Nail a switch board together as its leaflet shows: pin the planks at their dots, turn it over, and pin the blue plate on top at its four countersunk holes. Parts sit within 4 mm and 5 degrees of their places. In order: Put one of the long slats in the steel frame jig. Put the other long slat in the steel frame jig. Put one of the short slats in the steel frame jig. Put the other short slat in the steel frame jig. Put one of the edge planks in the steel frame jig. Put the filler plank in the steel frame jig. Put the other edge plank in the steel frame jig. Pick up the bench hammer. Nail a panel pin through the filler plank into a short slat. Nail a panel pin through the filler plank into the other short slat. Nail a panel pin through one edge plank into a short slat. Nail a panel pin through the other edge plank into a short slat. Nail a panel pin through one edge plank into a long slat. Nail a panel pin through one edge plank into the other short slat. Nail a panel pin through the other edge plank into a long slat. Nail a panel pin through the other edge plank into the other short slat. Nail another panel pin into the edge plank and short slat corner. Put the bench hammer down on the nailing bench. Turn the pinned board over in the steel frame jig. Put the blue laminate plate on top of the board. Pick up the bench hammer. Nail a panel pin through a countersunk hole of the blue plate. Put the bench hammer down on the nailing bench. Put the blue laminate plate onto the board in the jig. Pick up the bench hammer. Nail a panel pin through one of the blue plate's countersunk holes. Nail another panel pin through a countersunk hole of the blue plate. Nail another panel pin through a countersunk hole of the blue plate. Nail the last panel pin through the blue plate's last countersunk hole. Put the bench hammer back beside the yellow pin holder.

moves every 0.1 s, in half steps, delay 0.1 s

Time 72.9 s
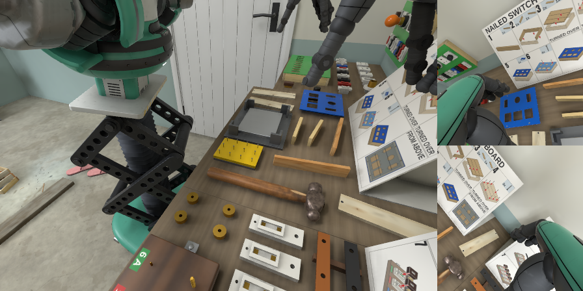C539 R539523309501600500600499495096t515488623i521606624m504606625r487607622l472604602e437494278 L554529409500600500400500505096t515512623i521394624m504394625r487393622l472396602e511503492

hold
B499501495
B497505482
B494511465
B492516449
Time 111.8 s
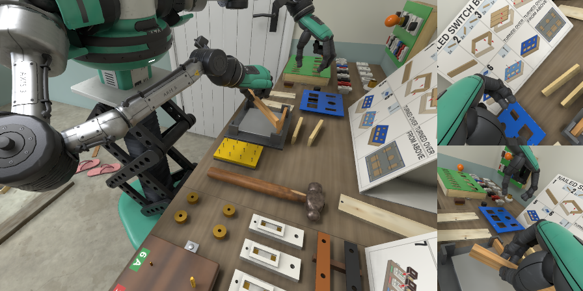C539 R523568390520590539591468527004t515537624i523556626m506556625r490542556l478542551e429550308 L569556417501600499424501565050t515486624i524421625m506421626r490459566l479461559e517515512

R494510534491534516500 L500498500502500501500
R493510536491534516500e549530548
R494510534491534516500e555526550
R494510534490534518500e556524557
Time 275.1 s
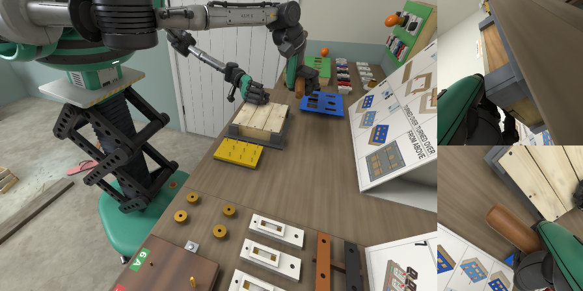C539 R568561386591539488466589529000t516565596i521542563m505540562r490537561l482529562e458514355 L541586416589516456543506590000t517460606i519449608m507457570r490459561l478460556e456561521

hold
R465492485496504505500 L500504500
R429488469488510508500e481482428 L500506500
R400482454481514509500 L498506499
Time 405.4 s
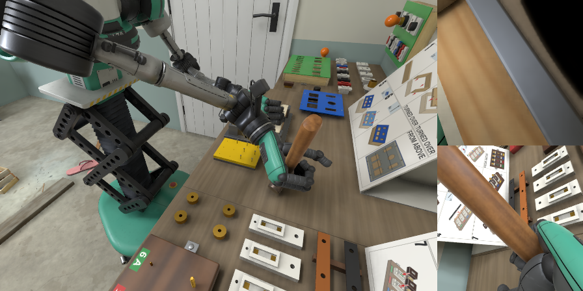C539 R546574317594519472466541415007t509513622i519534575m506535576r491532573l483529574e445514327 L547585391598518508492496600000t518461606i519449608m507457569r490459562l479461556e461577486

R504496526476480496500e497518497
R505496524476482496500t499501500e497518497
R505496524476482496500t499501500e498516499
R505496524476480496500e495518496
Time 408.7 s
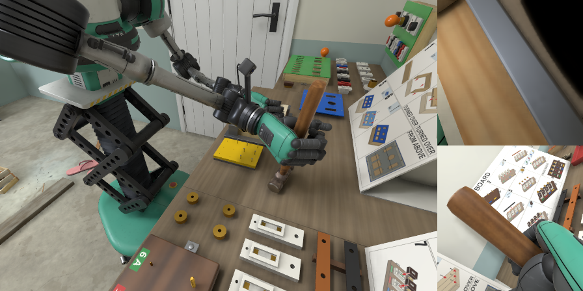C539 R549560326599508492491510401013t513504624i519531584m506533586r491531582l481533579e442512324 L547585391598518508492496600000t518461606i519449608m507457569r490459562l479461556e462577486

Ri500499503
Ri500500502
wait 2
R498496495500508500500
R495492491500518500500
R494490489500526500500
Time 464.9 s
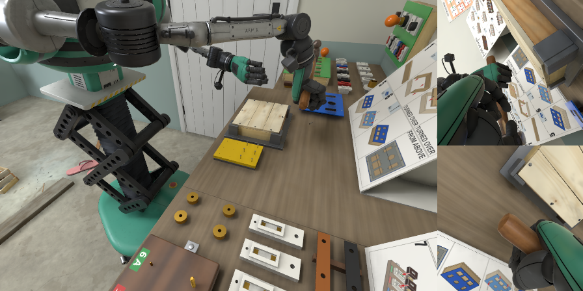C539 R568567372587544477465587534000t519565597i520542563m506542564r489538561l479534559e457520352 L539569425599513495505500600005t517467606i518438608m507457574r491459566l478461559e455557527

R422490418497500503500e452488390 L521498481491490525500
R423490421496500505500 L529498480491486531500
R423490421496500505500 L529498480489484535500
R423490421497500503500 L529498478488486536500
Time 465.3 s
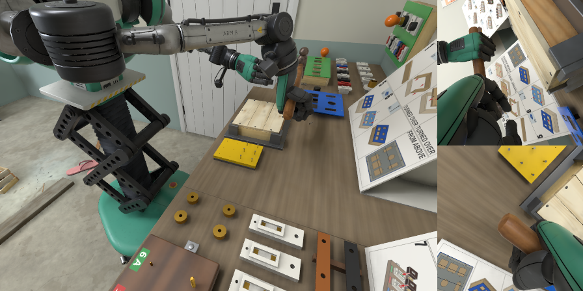C539 R553566357586544475464589529000t519565597i520542563m506542564r489538561l479534559e448518330 L544569422596528500498505600005t517467606i518438608m507457574r491459566l478461559e462557523

R424490419497500503500 L529498478488486536500
R424490419497500503500 L529496478489486535500
R424490419494502504500e432486442 L529496478489486535500
R425490421494502504500 L531498479489486535500
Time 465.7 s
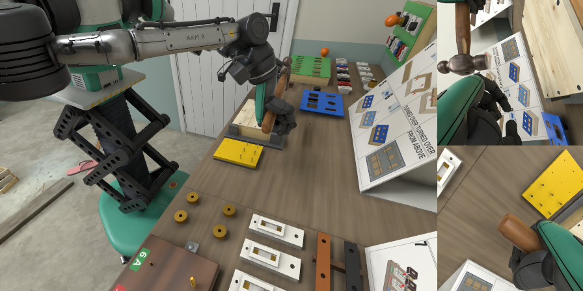C539 R538565341586543472462590522000t519565597i520542563m506542564r489538561l479534559e434518315 L550570418586551507486511598005t517467606i518438608m507457574r491459566l478461559e471558514

R431490428497502503500 L531498479487486534500
R437492435499500502500 L531498479487486534500
R453492449499500502500 L533498479489486535500
R466492463 L533498479489484535500
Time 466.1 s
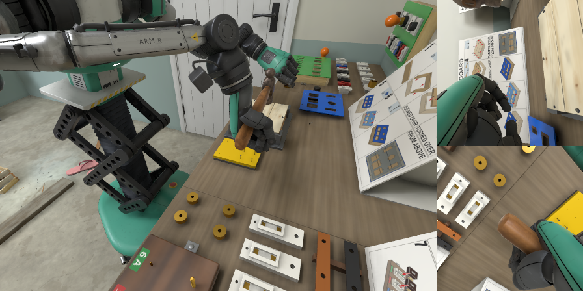C539 R524563326585543469461590516000t519565597i520542563m506542564r489538561l479534559e420516306 L556571414570571510473513595005t517467606i518438608m507457574r491459566l478461559e478559504

R482494481 L533498479489484535500
L533500479487486534500
L533500479487486534500
L533500479489486535500
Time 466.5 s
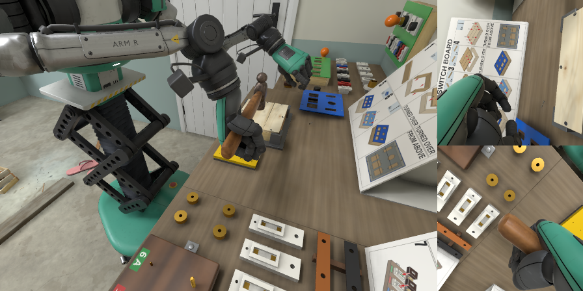C539 R520563321585542468460591514000t519565597i520542563m506542564r489538561l479534559e415515304 L562572409549586511460512591005t517467606i518438608m507457574r491459566l478461559e485558493

L535498480489486535500
L535500480487484534500
L534500482487484534500
L532506481490486533500
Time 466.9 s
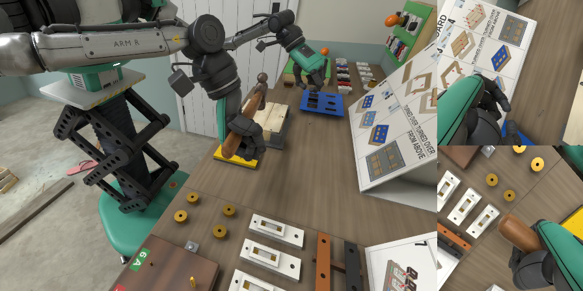C539 R520563321585543468460590514000t519565597i520542563m506542564r489538561l479534559e415515304 L568573405525596507448507585005t517467606i518438608m507457574r491459566l478461559e491554481

L530526482491488531500
L527550483491488526500
L517572490493492516500
L508582497498496505500
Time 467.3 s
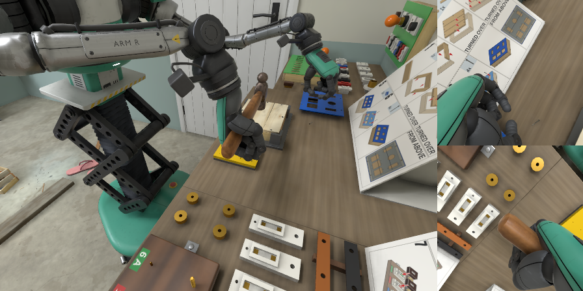C539 R520563321585543468460591514000t519565597i520542563m506542564r489538561l479534559e415515304 L573578401502600502440500580005t517467606i518438608m507457574r491459566l478461559e494548470

L501574503
L499552502
L497526501
hold
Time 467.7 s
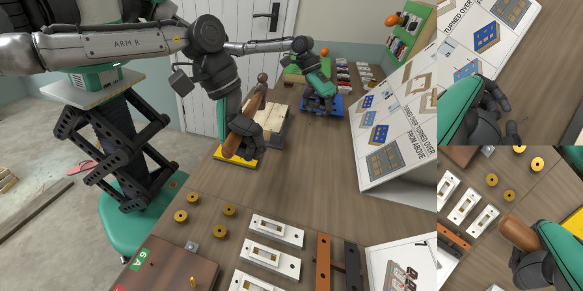C539 R520563321585543468460590514000t519565597i520542563m506542564r489538561l479534559e415515304 L574592400499600501438499579005t517467606i518438608m507457574r491459566l478461559e493551467

hold
hold
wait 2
R497496503
hold
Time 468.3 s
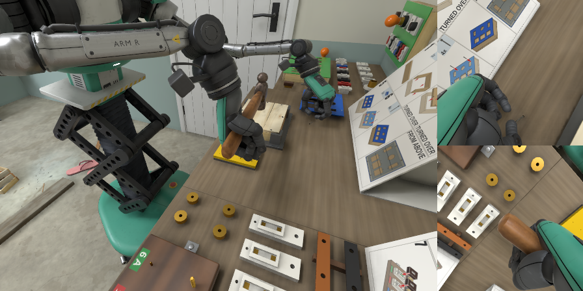C539 R520563321585543468460590514000t519565597i520542563m506542564r489538561l479534559e415515304 L574594400500600501438499579005t517467606i518438608m507457574r491459566l478461559e492552467

hold
hold
R497498501 L503514499
L504526500
L504532500
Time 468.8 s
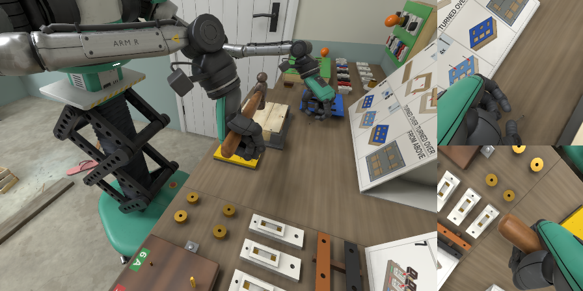C539 R520563321585542468460591514000t519565597i520542563m506542564r489538561l479534559e415515304 L575596400500600501438499579005t517467606i518438608m507457574r491459566l478461559e492552467

L502524501
L500514500
hold
hold
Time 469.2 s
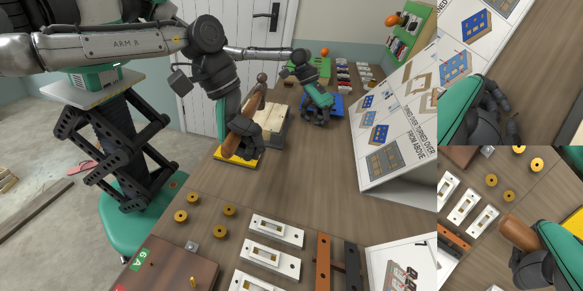C539 R520563321585543468460590514000t519565597i520542563m506542564r489538561l479534559e415515304 L575600400500600501438499579005t517467606i518438608m507457574r491459566l478461559e492552466

hold
Lt501496500i501505500
hold
Li500505500
Lt500498500i501505500
Li501505500
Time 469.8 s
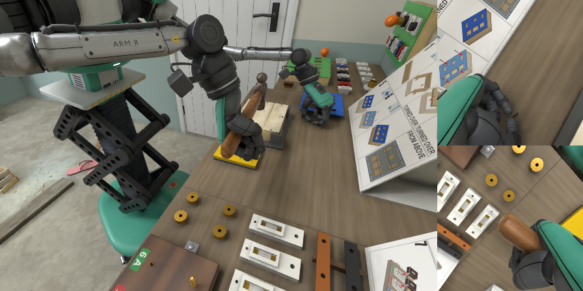C539 R520563321585543468460590514000t519565597i520542563m506542564r489538561l479534559e415515304 L575600400500600501438499579000t518464606i519443608m507457574r491459566l478461559e492552466

Lt500498500i501505499
Lt500498500
Lt500496500
Lt500496500i500501500
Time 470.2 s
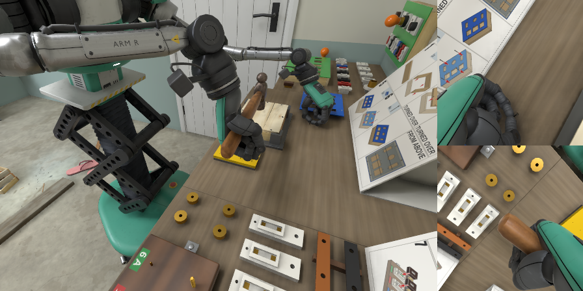C539 R520563321585543468460590514000t519565597i520542563m506542564r489538561l479534559e415515304 L575600400500600501438499579000t518462606i520448608m507457574r491459566l478461559e492552466

Lt500498500
Lt500498498i500503498m500500499r500500499
Lm500500497r499500497l501500498
hold
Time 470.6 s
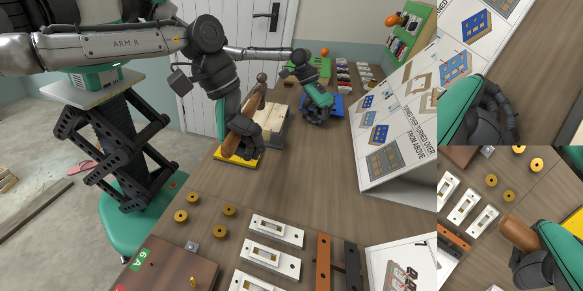C539 R520563321585543468460591514000t519565597i520542563m506542564r489538561l479534559e415515304 L575600400500600501438499579000t518460607i519448608m507457574r491459566l478461559e492552466

Lm500500497r500500497l500500497
L498492499m500500497
L498484499r500499498l500499498
L499478502
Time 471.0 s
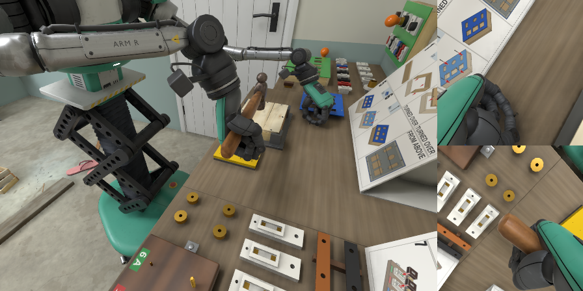C539 R520563321585543468460590514000t519565597i520542563m506542564r489538561l479534559e415515304 L575600400500600501438499579000t518460606i519449607m507457570r490459562l478461556e492552466

L499478502
L499474502
L499472502
L499480502
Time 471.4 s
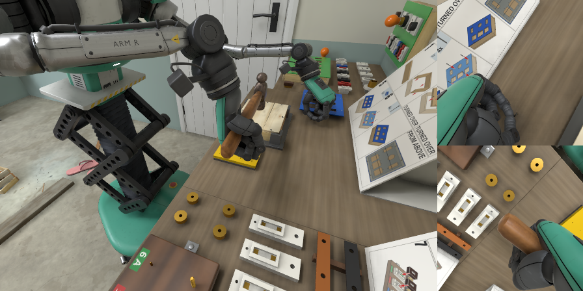C539 R520563321585543468460591514000t519565597i520542563m506542564r489538561l479534559e415515304 L575596400500600501438499579000t518460606i519449607m507457569r490459561l478460555e492551466

hold
hold
L500498500
hold
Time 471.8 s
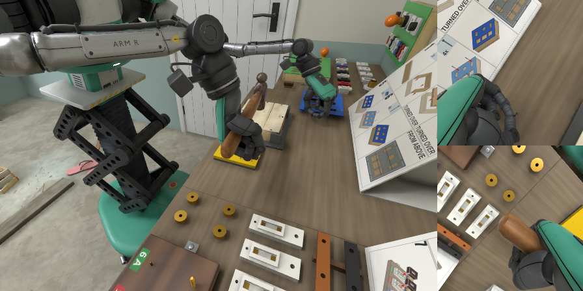C539 R520563321585543468460591514000t519565597i520542563m506542564r489538561l479534559e415515304 L575593400500600501438499579000t518460606i519449607m507457569r490459561l478460555e493551467

hold
L497476501
L497454503498498499500
L493444510498488499500
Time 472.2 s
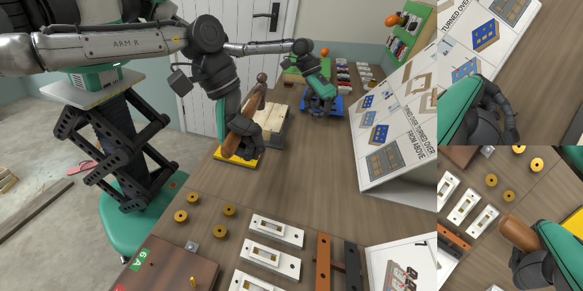C539 R520563321585543468460590514000t519565597i520542563m506542564r489538561l479534559e415515304 L575592400500600501439499579000t518460606i519449607m507457569r490459561l478460555e493551467

L487454520500476500500
L483470530499466502500
L482486531499462502500
L481496533500462500500
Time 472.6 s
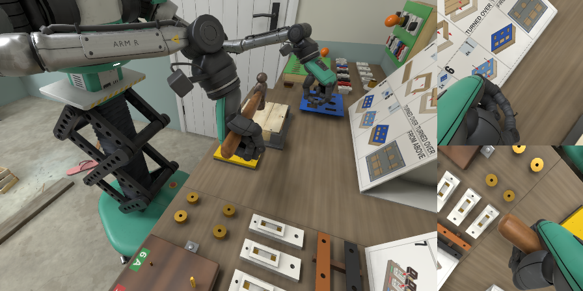C539 R520563321585543468460591514000t519565597i520542563m506542564r489538561l479534559e415515304 L573583404500600500428500569000t518460606i519449607m507457569r490459561l478460555e492552472

L482496531502462501500
L481496533502462501500
L482498531500462500500e490514524
L481498533500462500500
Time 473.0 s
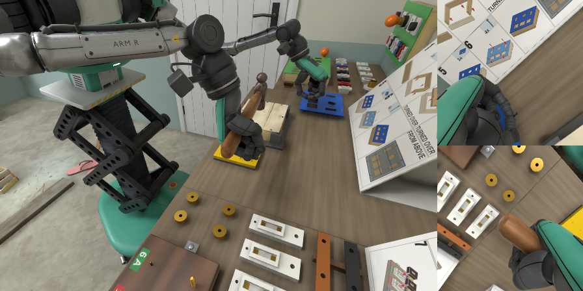C539 R520563321585543468460590514000t519565597i520542563m506542564r489538561l479534559e415515304 L570582410500600500412500547000t518460606i519449607m507457569r490459561l478460555e489557477

L481498533502462501500
L482494531502462501500
L482498531502462501500
L481504533500462500500
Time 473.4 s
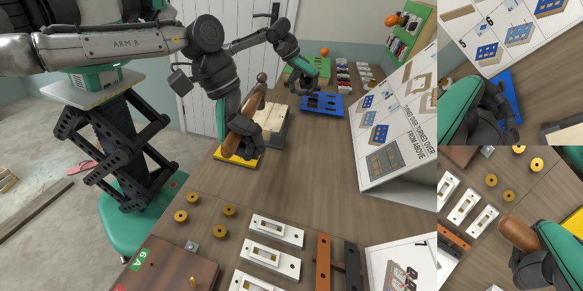C539 R520563321585543468460591514000t519565597i520542563m506542564r489538561l479534559e415516304 L566582417500600500402500522000t518460606i519449607m507457569r490459561l478460555e486560481

L481512533499462502500
L483514534499460502500
L482516531502460501500
L482516531502462501500
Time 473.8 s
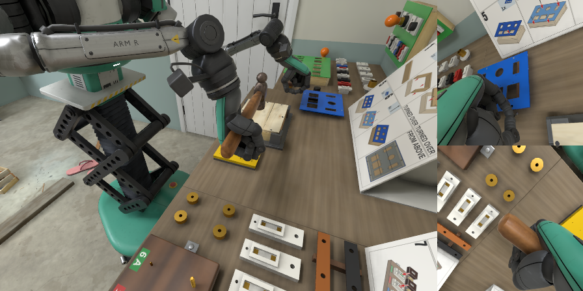C539 R520563321585543468460591514000t519565597i520542563m506542564r489538561l479534559e415516304 L563583423500600499400500495000t518460606i519449607m507457569r490459561l478460555e484563482

L482518531502462501500
L481516533500462500500
L480518531502462501500
L482516531502462501500
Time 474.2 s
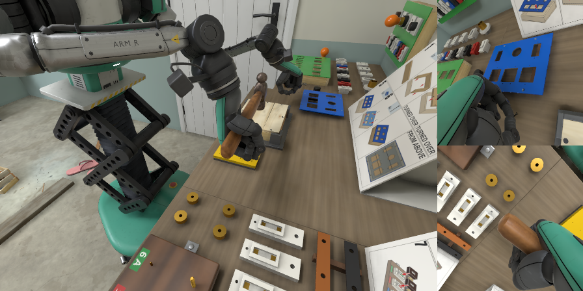C539 R520563321585543468460590514000t519565597i520542563m506542564r489538561l479534559e415516304 L559587430500600500405500468000t518460606i519449607m507457569r490459561l478460555e481566482

L482518531502462501500
L484520532500464500500
L484524528500466500500
L489530519500478500500
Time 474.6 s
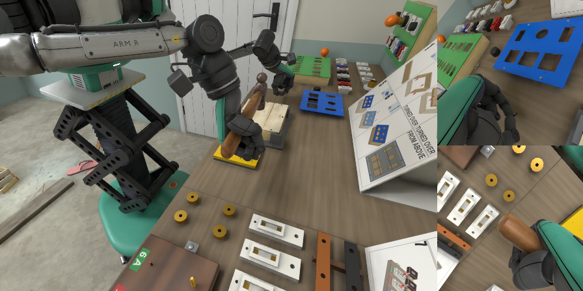C539 R520563321585543468460590514000t519565597i520542563m506542564r489538561l479534559e415516304 L556591436500600500417500444000t518460606i519449607m507457569r490459561l478460555e478568482

L494530508502490501500
L498520504
Le502498505
hold
